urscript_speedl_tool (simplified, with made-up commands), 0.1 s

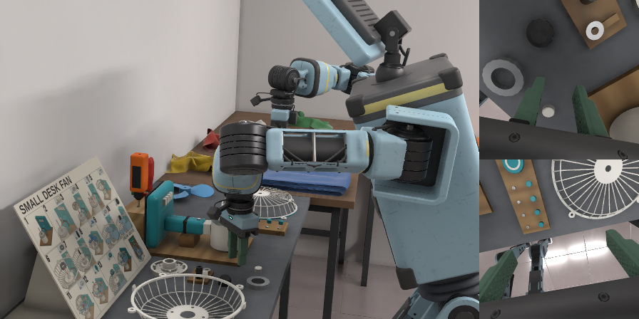R 142 501 2027, 0 100 0, 19 0 98, 110. L 26 685 1622, 0 100 0, -51 0 86, 36. Base. Camera 734, 1 26 97, 100 -5 0

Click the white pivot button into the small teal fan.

right: speedl(in_tool([0.000, 0.000, 0.000, 0.00, 0.00, 0.00]), a=5)
right: rq_move(0)
left: speedl(in_tool([-0.147, 0.002, -0.054, -0.01, -0.01, 0.51]), a=5)
left: rq_move(172)
set_base([0.000, 0.000, 0.00])
